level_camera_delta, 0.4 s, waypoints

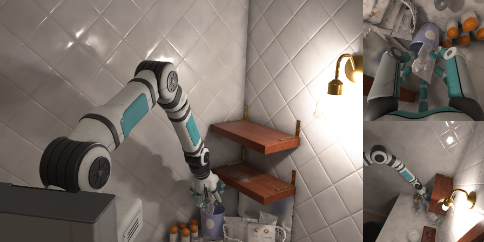R 112 716 1436, 22 87 44, -64 -21 74, 54, tips 0 -34 146, 34 -11 146, 21 28 146, -21 29 146, -34 -11 146. Camera 1750, 0 27 96, 100 -1 0

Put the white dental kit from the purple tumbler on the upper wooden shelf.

R501504503500500500488t500506500i494502500m496495500r504494500l506503500
